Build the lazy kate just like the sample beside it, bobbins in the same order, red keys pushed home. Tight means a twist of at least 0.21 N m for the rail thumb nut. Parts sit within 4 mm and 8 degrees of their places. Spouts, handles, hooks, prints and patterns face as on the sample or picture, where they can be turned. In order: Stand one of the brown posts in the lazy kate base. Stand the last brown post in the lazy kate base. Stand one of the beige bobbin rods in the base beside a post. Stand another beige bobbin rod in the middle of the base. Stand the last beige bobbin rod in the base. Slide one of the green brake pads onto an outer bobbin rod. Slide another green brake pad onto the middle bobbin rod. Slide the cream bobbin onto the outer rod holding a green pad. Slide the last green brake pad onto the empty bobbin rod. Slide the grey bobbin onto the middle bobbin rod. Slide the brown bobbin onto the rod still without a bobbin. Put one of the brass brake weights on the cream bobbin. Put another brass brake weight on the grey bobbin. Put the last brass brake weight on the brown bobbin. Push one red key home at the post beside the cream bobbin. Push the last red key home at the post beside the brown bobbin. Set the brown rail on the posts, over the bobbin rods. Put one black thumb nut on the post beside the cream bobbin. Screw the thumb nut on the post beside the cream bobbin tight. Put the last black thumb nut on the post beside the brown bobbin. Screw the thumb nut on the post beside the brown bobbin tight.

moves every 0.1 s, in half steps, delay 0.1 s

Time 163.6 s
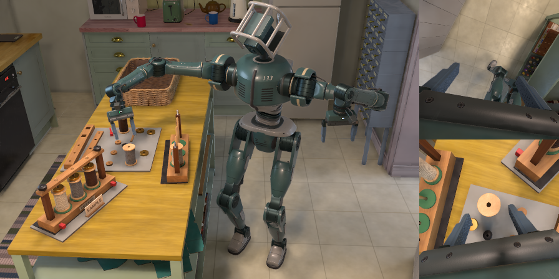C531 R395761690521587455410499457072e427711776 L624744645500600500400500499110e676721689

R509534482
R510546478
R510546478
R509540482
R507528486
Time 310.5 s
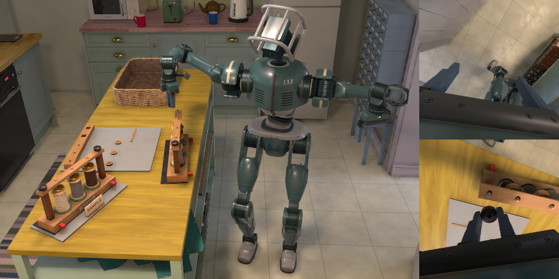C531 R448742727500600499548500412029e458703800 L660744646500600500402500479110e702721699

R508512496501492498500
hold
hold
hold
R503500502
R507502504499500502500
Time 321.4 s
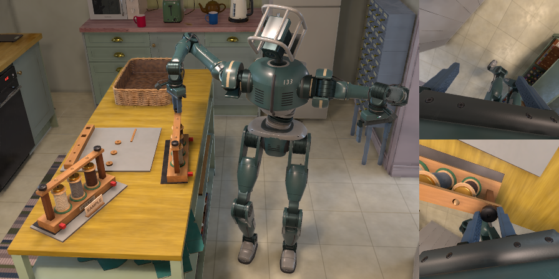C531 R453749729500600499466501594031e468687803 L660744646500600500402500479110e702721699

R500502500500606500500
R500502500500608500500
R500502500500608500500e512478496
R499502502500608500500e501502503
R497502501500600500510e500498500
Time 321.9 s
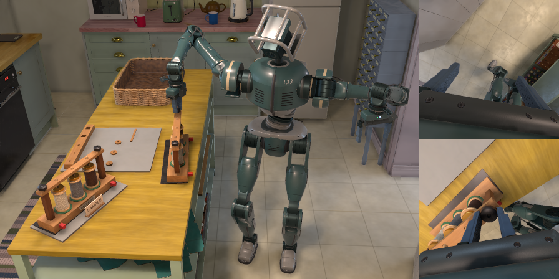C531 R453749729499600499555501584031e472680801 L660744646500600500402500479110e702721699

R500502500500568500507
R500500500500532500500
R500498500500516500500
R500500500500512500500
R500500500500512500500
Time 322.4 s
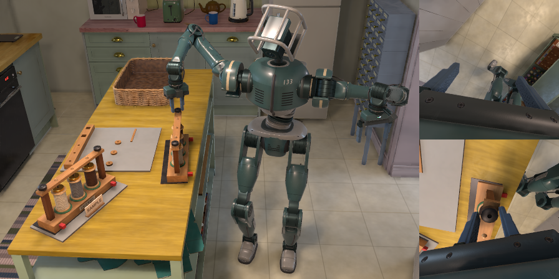C531 R453749729499600499591501541038e473678800 L660744646500600500402500479110e702721699

R500500500500504500500
R500500500500462500500
R500500500500416500500
R499500502500396500500
R500500500500392500500e480546513
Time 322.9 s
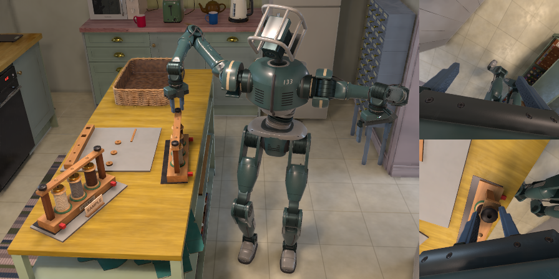C531 R453749729499600499577501564038e472681801 L660744646500600500402500479110e702721699

R500500500500392500500
R500500500500392500500
R500500500500392500500
R500500500500392500500
R500500500499392502500
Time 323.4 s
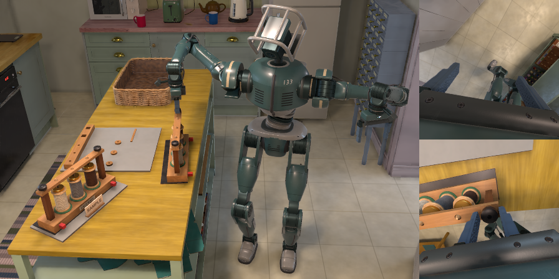C531 R453749729500600499474501596038e466693804 L660744646500600500402500479110e702721699

R500500500499392502500
R500500500500392500500e486532500
R500500500500392500500
R500502500500392500500
R500500500500390500500
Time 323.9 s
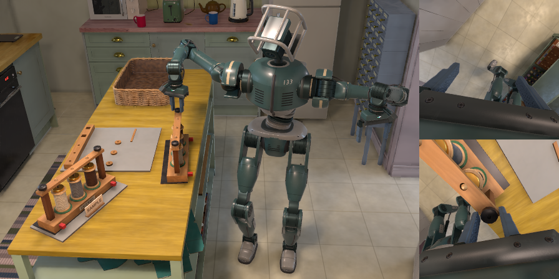C531 R453749729500600499407500537038e463699804 L660744646500600500402500479110e702721699

R500500500500392500500
R500500500499392502500
R500500500499390502500e492522497
R500500500500392500500
R500500500500394500500
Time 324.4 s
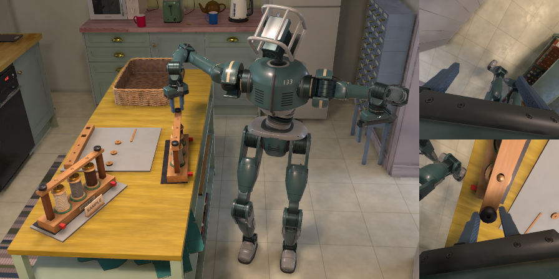C531 R453749729500600499422499438038e461704804 L660744646500600500402500479110e702721699

R500500500502392501500
R500500500500392500500e492520494
R500500500500392500500
R500500500500392500500
R500500500500392500500
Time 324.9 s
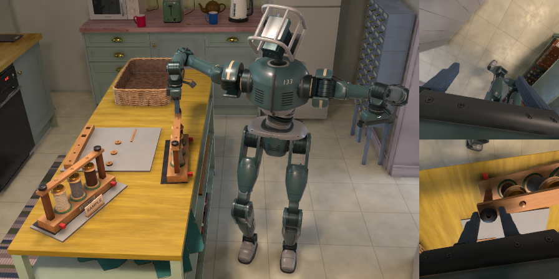C531 R453749729500600499513499401038e460709803 L660744646500600500402500479110e702721699

R500500500500392500500e496516499
R500500500499396502482
R498500499499422502500
R500500500502450501500
R500500500500474500500
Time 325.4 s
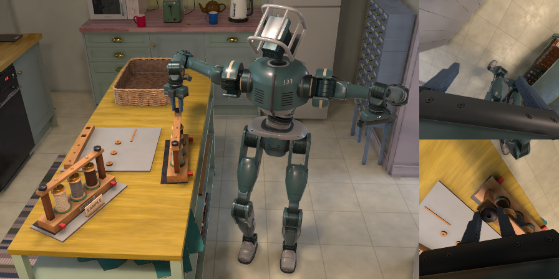C531 R453749729499600499588500452029e459712802 L660744646500600500402500479110e702721699

R499500502500492500500
hold
hold
hold
hold
R500500500502546501500e498498499
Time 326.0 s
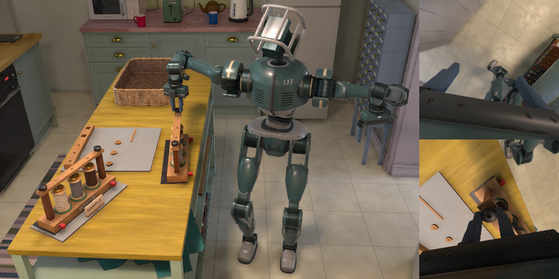C531 R453749729500600499593500463029e459713802 L660744646500600500402500479110e702721699

R500500500500592500500
R500500500500606500500
R499500502501610498500e503488502
R500500500501608498500
R500500500500608500500
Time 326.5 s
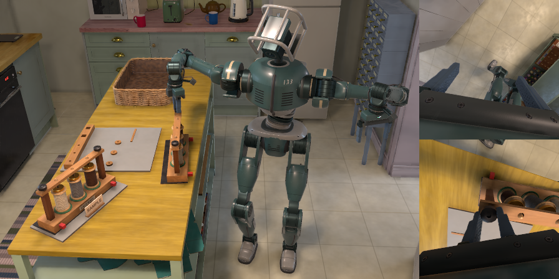C531 R453749729499600499522500403029e459709803 L660744646500600500402500479110e702721699

R502500501500608500500e505488503
R502500501500608500500
R500500500498608499500
R500500500498608499500
R501500498498608499500e504488501
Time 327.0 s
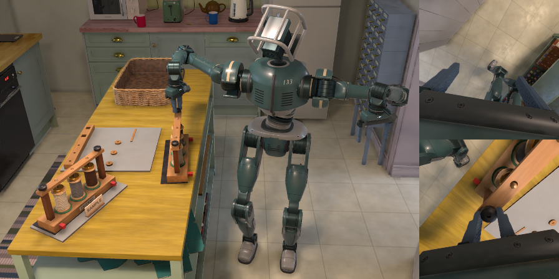C531 R453749729499600500435499424029e461706803 L660744646500600500402500479110e702721699

R501500498498610499500
R499500497498610499500
R499500497498608499500
R500500500500608500500e508484503
R500500500500608500500
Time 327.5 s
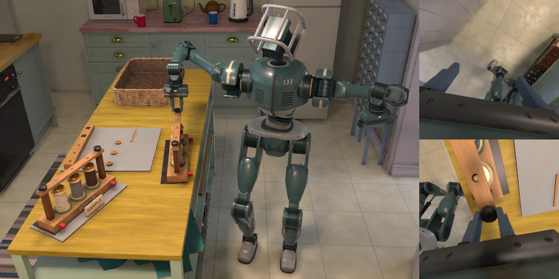C531 R453749729500600500404500528029e463700804 L660744646500600500402500479110e702721699

R500500500500608500500
R498500499500608500500
R498500499500608500500
R500500500500604500500e512476500
R500500500499578502500
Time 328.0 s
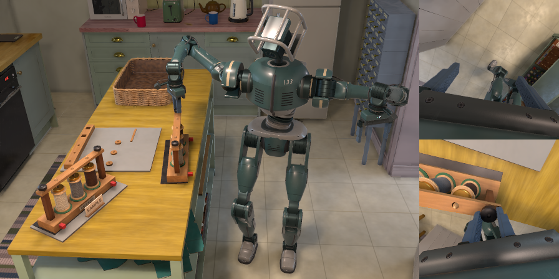C531 R453749729500600499474501596029e466692803 L660744646500600500402500479110e702721699

R500500500499550502500
R498500499500538500500
R498500499500536500500
R500500500500534500500
R500500500499540502500
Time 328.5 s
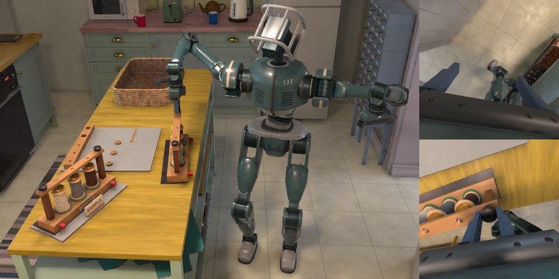C531 R453749729500600499514501599029e468689803 L660744646500600500402500479110e702721699

R500500500500566500500e510484499
R500502500500594500500
R500502500500606500500
R500502500500602500510
R500502500500578500509e513474492
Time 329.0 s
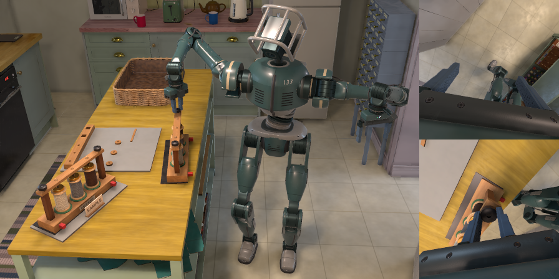C531 R453749729500600499583501556032e472680801 L660744646500600500402500479110e702721699

R500500500500544500500
R500500500500480500500
R499500502500420500500
R498500499500396500500
R500500500500392500500e479542510
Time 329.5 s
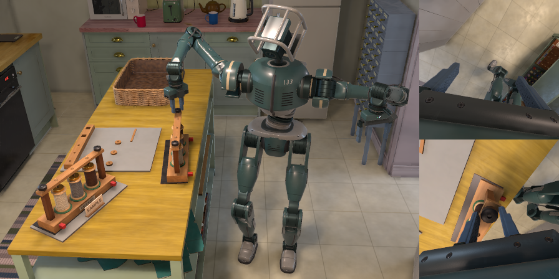C531 R453749729500600499570501571038e471682802 L660744646500600500402500479110e702721699

R500500500500390500500
R500500500499390502500
R500500500499392502500
R500500500500394500500
R500500500500392500500e484534502
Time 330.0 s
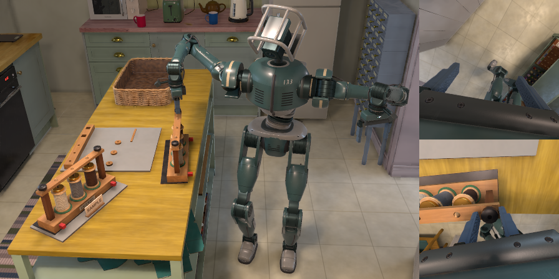C531 R453749729500600499474501596038e467692804 L660744646500600500402500479110e702721699

R500500500500392500500
R500500500499392502500
R500500500499392502500
R500500500500394500500
R500500500502392501500
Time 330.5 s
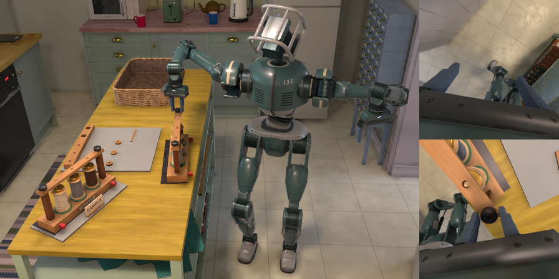C531 R453749729500600499404500527038e463699804 L660744646500600500402500479110e702721699

R500500500500392500500e489526498
R500500500500392500500
R500500500499392502500
R500500500499392502500
R500500500500394500500
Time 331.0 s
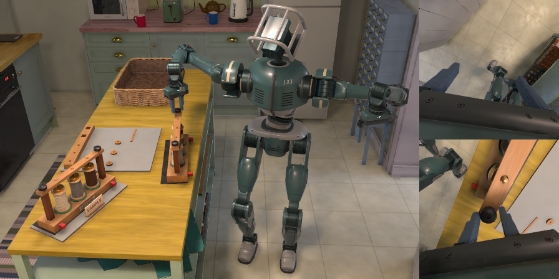C531 R453749729499600499428499431038e461705804 L660744646500600500402500479110e702721699

R500500500500392500500e492522497
R500500500500392500500
R500500500502392501500
R500500500502392501500
R500500500500392500500
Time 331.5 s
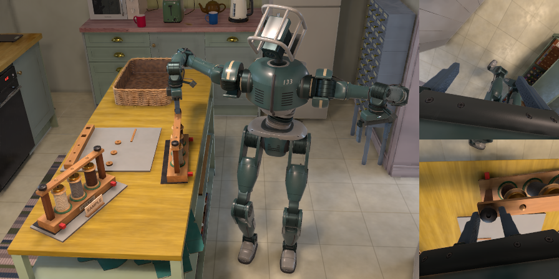C531 R453749729499600500533500406038e459710803 L660744646500600500402500479110e702721699

R500500500500392500500e495516497
R500500500500396500482
R500500500500420500500
R499500502500450500500
R500500500500476500500
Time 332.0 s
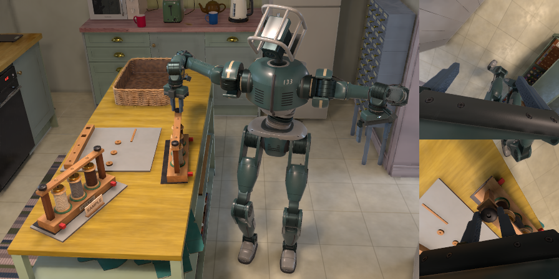C531 R453749729500600499590500457031e459712802 L660744646500600500402500479110e702721699

hold
hold
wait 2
R499500502500546500500
R499500502500592500500e504494505
R500500500500606500500
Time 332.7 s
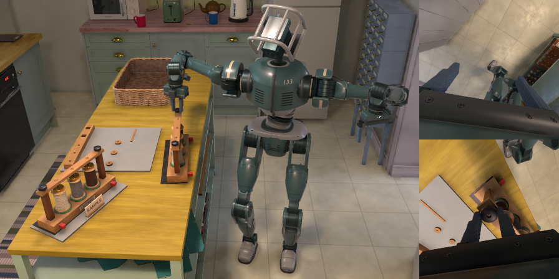C531 R453749729500600499586500450031e459712802 L660744646500600500402500479110e702721699

R500500500500608500500
R500500500500608500500e503488502
R500500500500608500500
R500500500500608500500
R500500500500608500500e505488503
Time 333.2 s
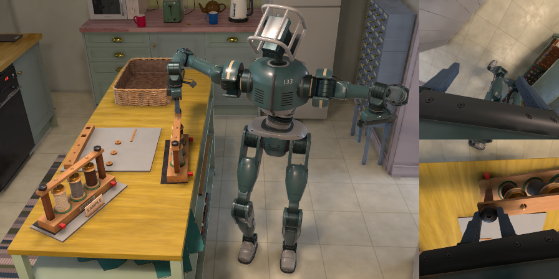C531 R453750729500600500491499400031e460708803 L660744646500600500402500479110e702721699

R500500500500608500500
R500500500500602500500
R500500500500578500500
R500500500500550500500
R500500500500538500500
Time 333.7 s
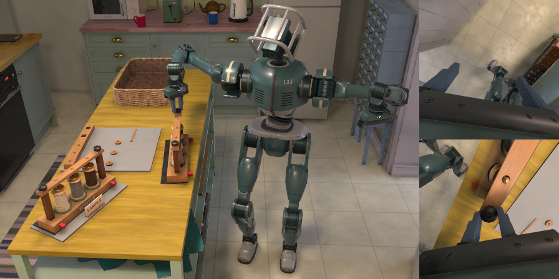C531 R453750729500600500418500443031e461704804 L660744646500600500402500479110e702721699

R500500500500536500500e500500500
R500500500500536500500
R499500497500540500500
R501500498500566500500
R500500500500594500500
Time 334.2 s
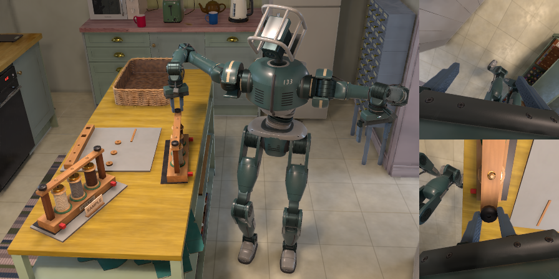C531 R453750729500600500404500473031e462703803 L660744646500600500402500479110e702721699

R500500500500604500500e508482503
R500500500500606500500
R500500500500608500500
R500500500500610500500e511478502
R498500499500608500500
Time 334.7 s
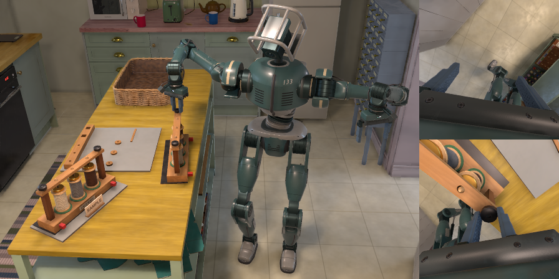C531 R453750729500600500423500564031e464697804 L660744646500600500402500479110e702721699

R498500499500608500500
R500500500500608500500
R500500500500608500500e514472500
R500500500500608500500
R500500500500608500500
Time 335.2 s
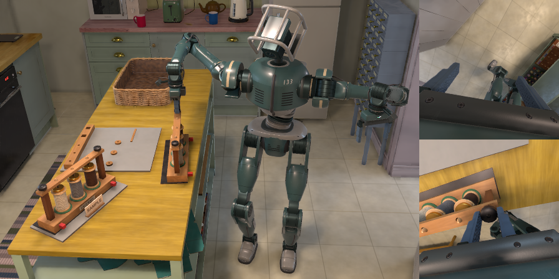C531 R453750729500600499526501597031e468688803 L660744646500600500402500479110e702721699

R500500500500608500500e518466495
R500500500500604500510
R500500500500580500507
R500500500500544500500
R500500500500480500500
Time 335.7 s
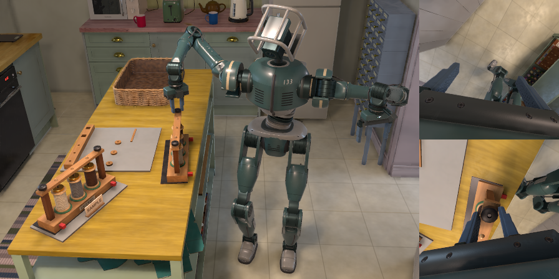C531 R453750729500600499589501545038e472680801 L660744646500600500402500479110e702721699

R500500500500420500500
R500502500500396500500e480544513
R498502499499392502500
R500500500499390502500
R500500500500392500500
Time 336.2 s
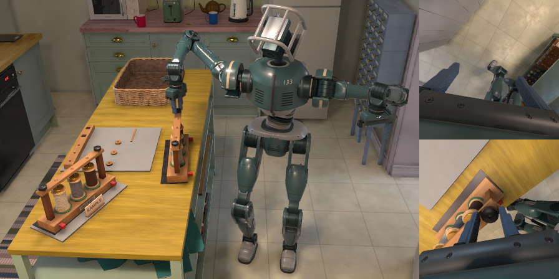C531 R453750729500600499544501590038e468687803 L660744646500600500402500479110e702721699

R500500500500392500500
R499500502500392500500
R500500500500392500500e486530503
R500500500499392502500
R500500500499392502500
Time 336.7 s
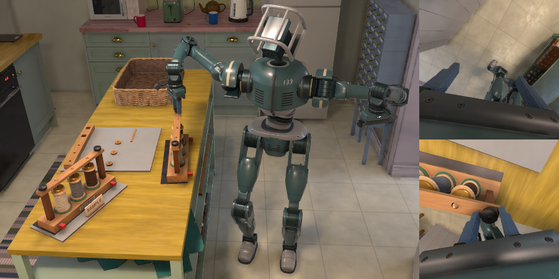C531 R453750729500600499445501583038e465695804 L660744646500600500402500479110e702721699

R500500500502392501500e487526498
R500500500500394500500
R500500500500392500500
R500500500499392502500
R500500500500392500500e491524499
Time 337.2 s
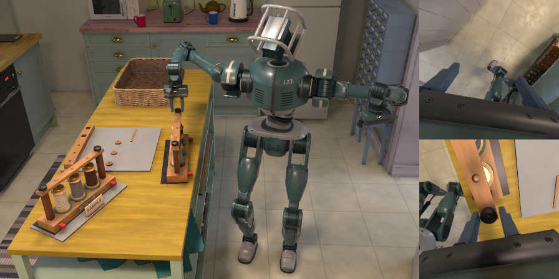C531 R453750729500600499401500485038e462703804 L660744646500600500402500479110e702721699

R500500500500392500500
R500500500500390500500
R500500500500392500500
R500500500499392502500
R500500500499392502500e496518499
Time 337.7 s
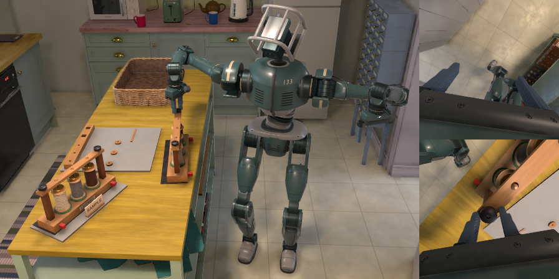C531 R453750729500600499463499407038e460707803 L660744646500600500402500479110e702721699

R500500500500392500500
R500500500502392501500
R500500500502392501500
R500500500500392500500e495516497
R500500500500396500482
